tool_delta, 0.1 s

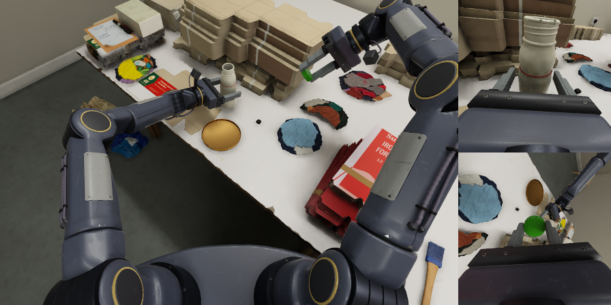R 224 464 569, -71 71 -3, -71 -71 -1, 43. L 7 629 690, 84 17 52, 53 0 -85, 80. Camera 1461, 0 84 54, 100 0 0

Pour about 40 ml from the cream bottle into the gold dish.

R500500500500500500494 L501499507500500500497
